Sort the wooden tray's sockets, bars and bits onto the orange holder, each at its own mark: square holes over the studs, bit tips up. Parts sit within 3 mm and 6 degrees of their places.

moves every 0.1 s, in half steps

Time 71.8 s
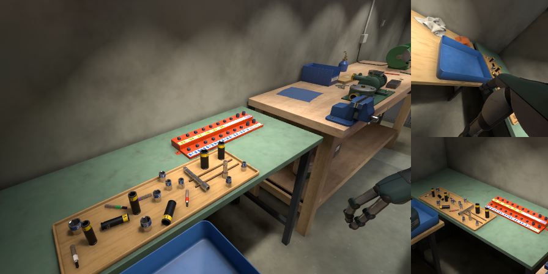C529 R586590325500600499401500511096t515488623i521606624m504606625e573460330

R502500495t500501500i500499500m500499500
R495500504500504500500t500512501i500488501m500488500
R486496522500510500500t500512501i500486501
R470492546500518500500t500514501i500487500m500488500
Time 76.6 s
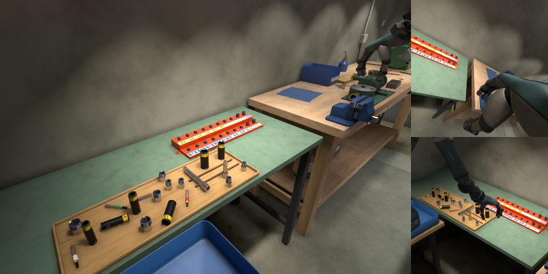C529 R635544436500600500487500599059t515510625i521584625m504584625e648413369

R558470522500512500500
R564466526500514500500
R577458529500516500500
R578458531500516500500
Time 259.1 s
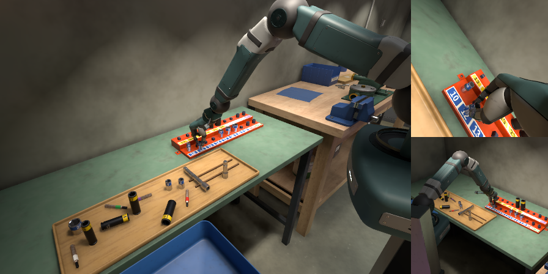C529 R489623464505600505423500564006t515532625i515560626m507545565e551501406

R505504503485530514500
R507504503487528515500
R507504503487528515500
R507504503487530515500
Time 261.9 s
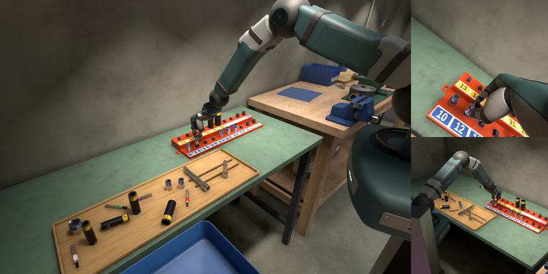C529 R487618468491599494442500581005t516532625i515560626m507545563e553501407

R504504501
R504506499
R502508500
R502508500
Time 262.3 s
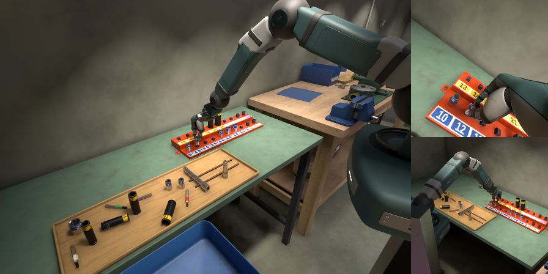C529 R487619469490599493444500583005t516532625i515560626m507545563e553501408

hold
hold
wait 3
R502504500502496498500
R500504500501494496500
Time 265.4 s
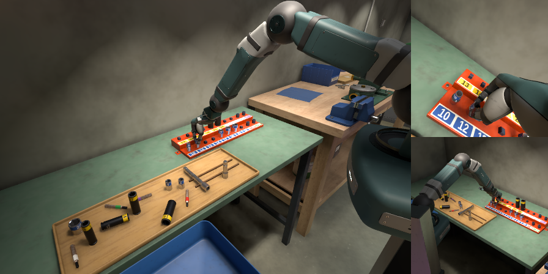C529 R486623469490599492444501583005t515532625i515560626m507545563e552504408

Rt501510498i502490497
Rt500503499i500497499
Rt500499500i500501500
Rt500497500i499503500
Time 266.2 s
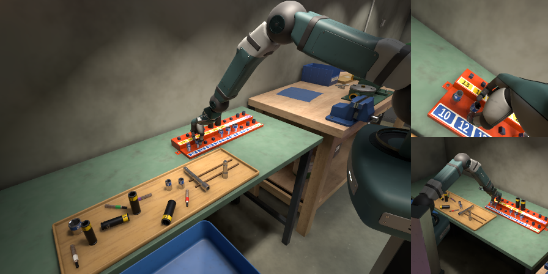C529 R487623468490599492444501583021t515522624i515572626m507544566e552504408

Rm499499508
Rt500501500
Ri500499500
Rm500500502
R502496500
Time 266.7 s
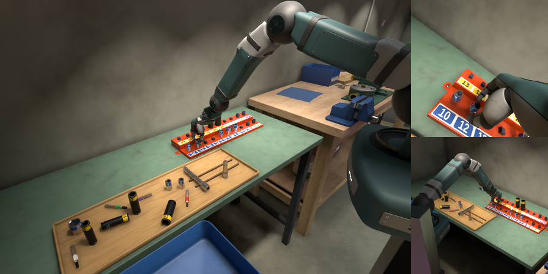C529 R486623468490599492444501583019t515523624i515571625m506543573e552504408

R502480500
R502464498
R490454484502494500500
R477454468502490498500
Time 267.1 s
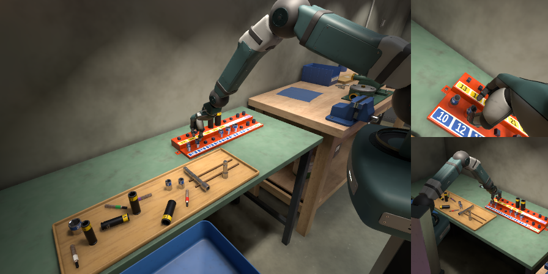C529 R486617467490599493443500582019t515523624i515571625m506543574e553500407

R463466455502486498500
R455480446503482497500
R452490443503480497500
R452494443503480497500
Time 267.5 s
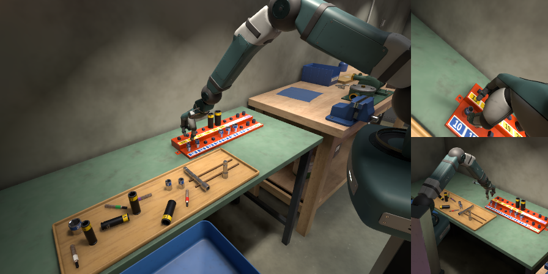C529 R477612457493600494433500574019t515523624i515571625m506543574e550496401

R452496441503480497500
R452498439503480497500
R452502441503482497500
R454504441503482497500
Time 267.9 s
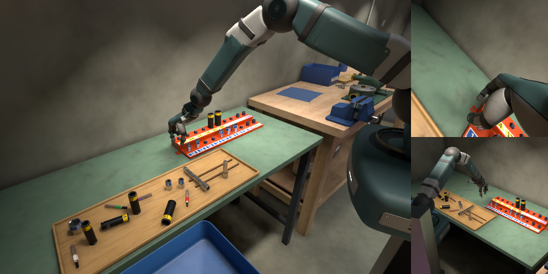C529 R467611446496600496423500564019t515523624i515571625m506543574e545497395

R454506441503482497500
R452506441503482497500
R454510443503482497500
R457514444504484499500
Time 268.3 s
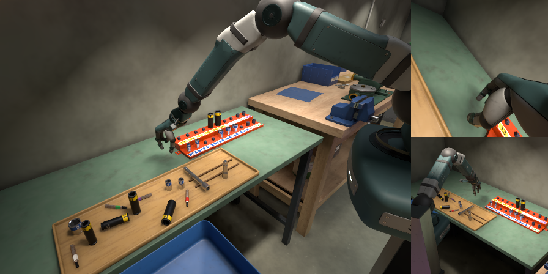C529 R457613434499600498415500553019t515523624i515571625m506543574e540499390

R462522451504486499500
R468526460502488500500
R482528475502492500500
R493520487
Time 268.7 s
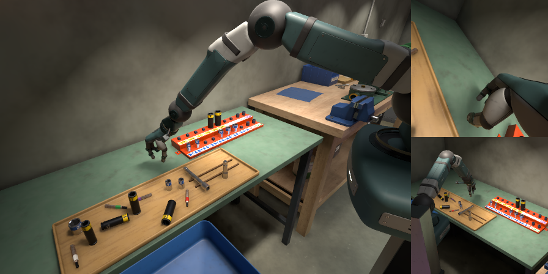C529 R450618426500600500411500545019t515523624i515571625m506543574e536505387

R499510494
hold
hold
hold
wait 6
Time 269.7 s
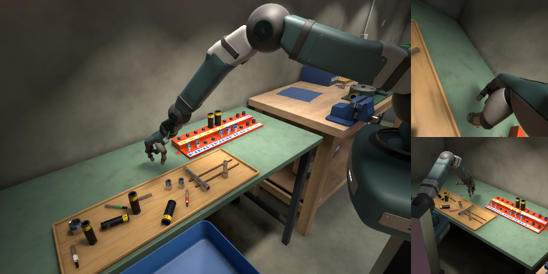C529 R450619426500600500411500545019t515523624i515571625m506543574e535506387

R506488492t500502500i500497500
R512476481498502500500t500506499i501493499m500500498
R519474467496502501500t500502500i500498500m500501500
R525484457497502503500t500499500i500501500m500500501
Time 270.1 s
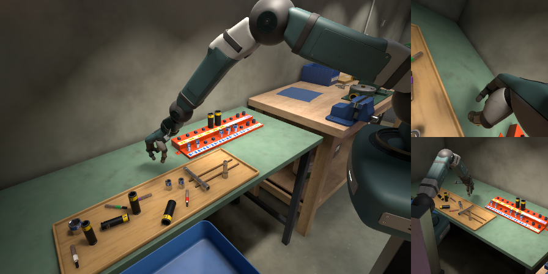C529 R452616422499600498411500546013t515527624i516567625m506543573e537501385

R528492451495502503500
R529498448494502501500
R529502446494504501500
R531508446495504503500
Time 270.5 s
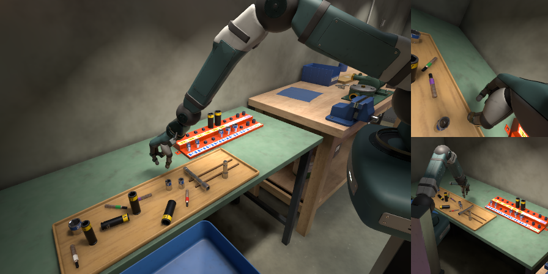C529 R458615412497600495412500547017t515524624i515569625m506543575e539494381

R531514446495502503500
R527520449494502501500
R520530461
R513536475498500500500
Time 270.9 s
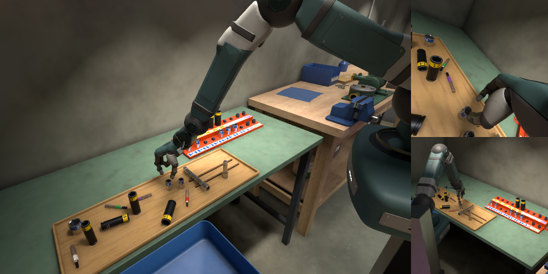C529 R463619402495599491413500549017t515524624i515569625m506543575e538493378

R507532486498500500500
R505522493
R502512498
hold
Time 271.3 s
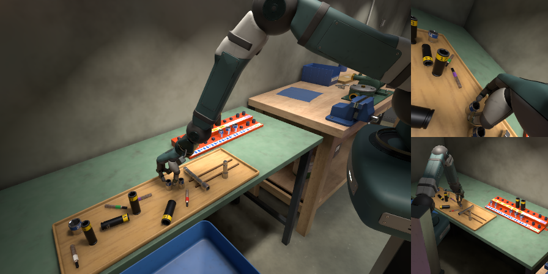C529 R464624401495599490413501549017t515524624i515569625m506543575e536496378

hold
hold
Rt500504500i500496500
hold
Rt500504500i500496500
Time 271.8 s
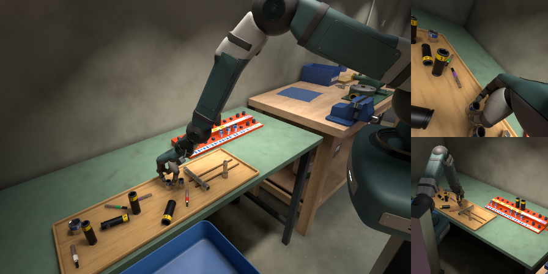C529 R464624401495599490413501549012t515527624i516566625m506543575e536496378

Rt500503500i500496500
Rt500503500i500496500
Rt500503500i500495500
Rt500503500i499500500
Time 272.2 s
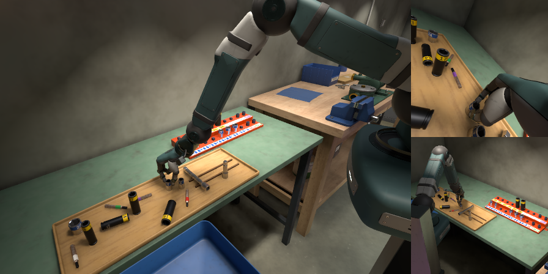C529 R464624401495599490413501549008t515530624i515563626m506543575e536496378

Ri500497499m500500499
Rt500505499i501494498m500500497
hold
Rt500506498i501493498m500500497
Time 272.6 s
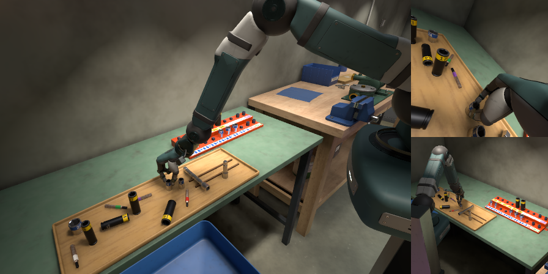C529 R464624401495599490413501549007t515530624i516562625m506543572e536496378

Rm500500497
Ri501494499m500500497
Rm500500497
hold
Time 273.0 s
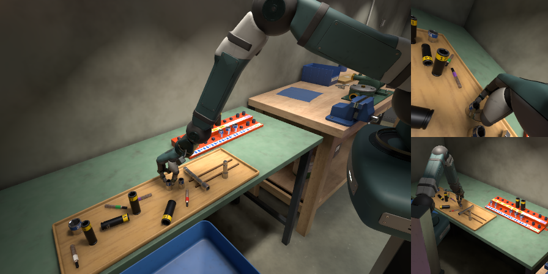C529 R464624401495599490413501549007t515530624i516562626m506544568e536496378

R502500498504494499500m500500497
R501502496511484495500
R499504496515476493500
R499504494517474492500
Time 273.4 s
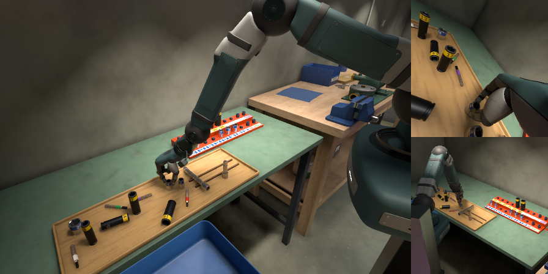C529 R464624401500600498407500538007t515530624i516562626m506544566e536496378

R501502494517474494500
R501504494517474494500
R501504494518474496500
R501504494518474496500
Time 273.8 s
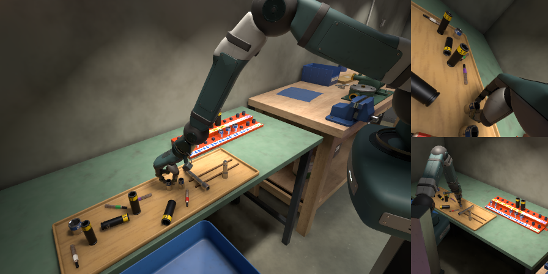C529 R464625401502599511402500520007t515531624i516562626m506544566e536496377

R502504491520474496500
R502504491520474498500
R503504493520474500500
R503504493520474500500
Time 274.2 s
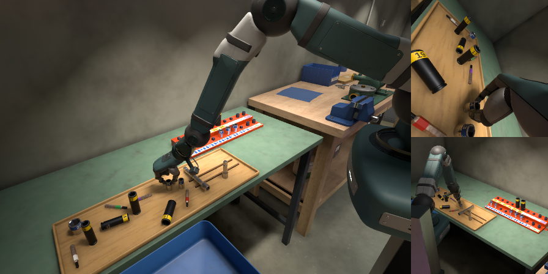C529 R464625401500597525400500501007t515531624i516562626m506544566e535496376

R503504493520476500500
R503504493521476501500
R503504493517480502500
R503506495
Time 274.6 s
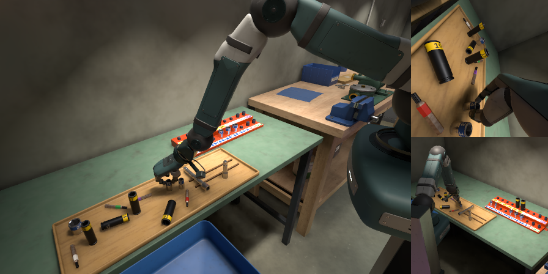C529 R464625400494593537401500485007t515531624i516562626m506544566e535497375

hold
hold
hold
R503486497t501508498i501491497m500501499
R504468501t501509498i501490497m500501498
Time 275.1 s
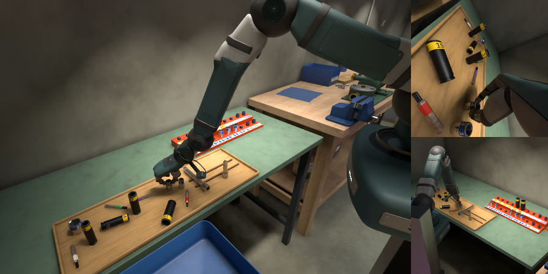C529 R464624400495593537401500485007t515531624i516562626m506544566e535496375

R510456518500504500500m500501498
R520456536500508500500
R528464551498512500500t502510498m500500499
R532474560498516500500m500500499
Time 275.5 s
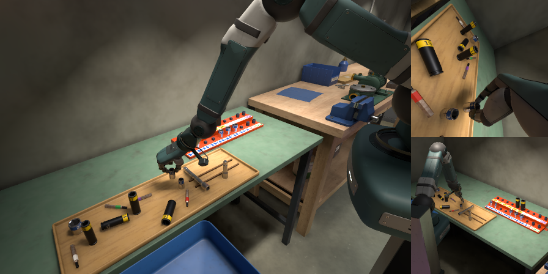C529 R467616407496593537400500491007t515531624i515561625m507545564e540489377

R533482566498516498500
R534486568500516500500
R536490568500516500500
R536492568500516500500
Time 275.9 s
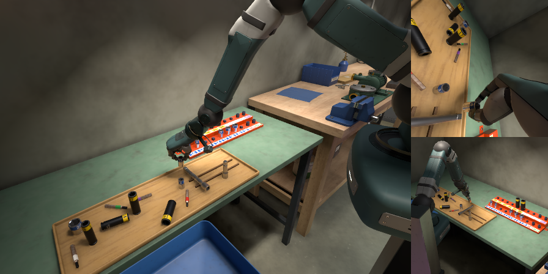C529 R474613421501593536400500502007t516531624i515562625m507545563e545487383

R537492572500516500500
R540492577500518500500
R544492585498520500500
R547492592498520500500
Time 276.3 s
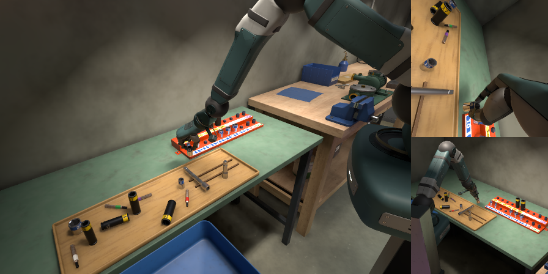C529 R482611437505594535401500515007t516531624i515562625m507545563e549486390

R549494591500520500500t500509497
R546494588500518500500
R542494579500516500500
R539496571498516500500
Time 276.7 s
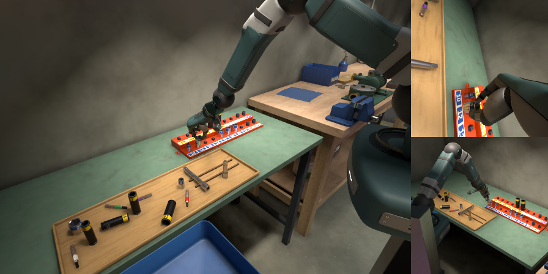C529 R491610455510594533404500528007t516531624i515562625m507545563e554487398

R537498565498514500500
R537498564500514500500
R535498564500512500500
R535502564500512500500
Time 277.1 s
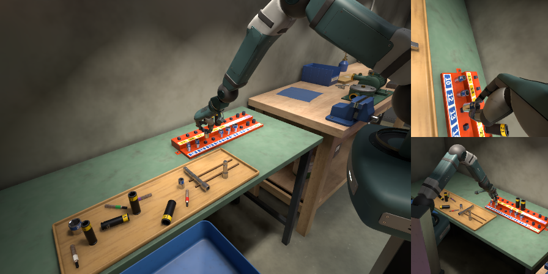C529 R498610468513594531408501538007t516531624i515562625m507545563e558490403

R535508564500514500500
R534514560500512502500
R529524549500510502500
R522532534500506500500
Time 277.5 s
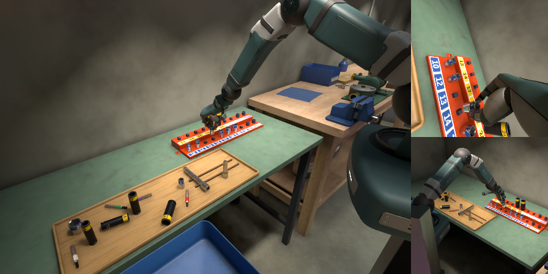C529 R504613480516594529411500546007t516531624i515562625m507545563e560495410

R512530516
R507522505
hold
R504502499
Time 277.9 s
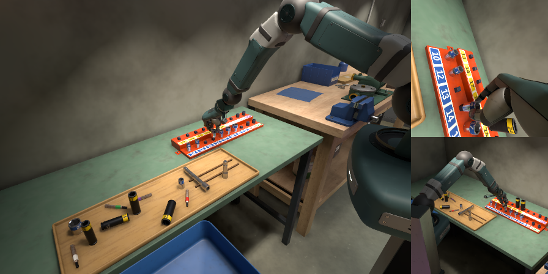C529 R505618482516594529412501547007t516531624i515562625m507545563e559499412

hold
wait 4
R502502502498502502500
R503504503497504503500
R502506502
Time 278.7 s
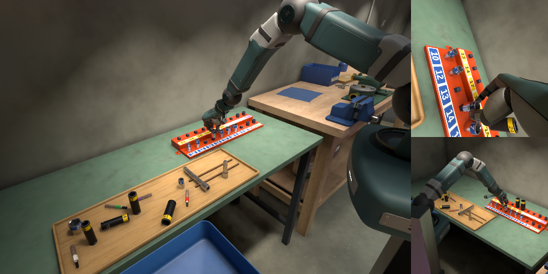C529 R505618483516595528413501549007t516531624i515562625m507545563e559499412

R502506500
R502506500
R504506499
R504504499
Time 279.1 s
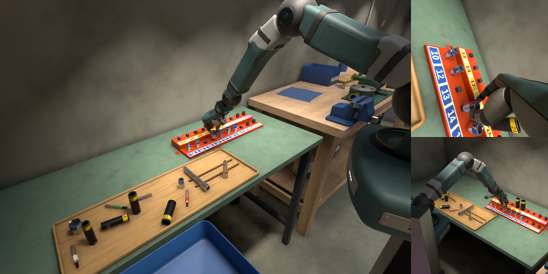C529 R505620483516595527413501549007t516531624i515562625m507545563e559500413

hold
R502500500500500500500
hold
hold
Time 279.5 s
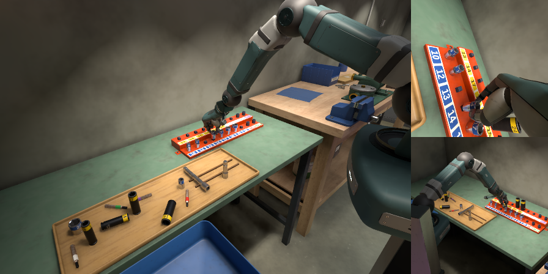C529 R505620483516595527413501549007t515531624i515562625m507545563e559501413

R504500499
hold
hold
R502508500
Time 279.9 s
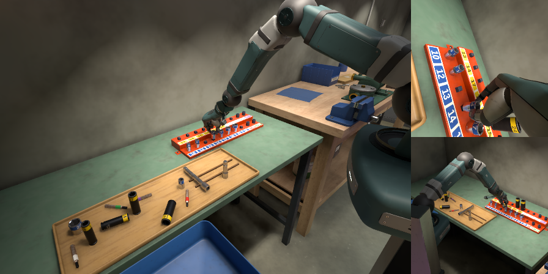C529 R505620483516595527413501549007t515531624i515562625m507545563e559500413

R502514500
R503516497
R504512499
hold
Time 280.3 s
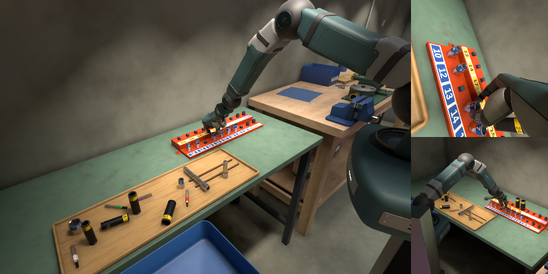C529 R505623483516595527413501549007t515531624i515562625m507545563e559502413

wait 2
Rt501505499i501495499
Rt500501500i500500501
Rt500498500i500502500
Rt500496500i500504499
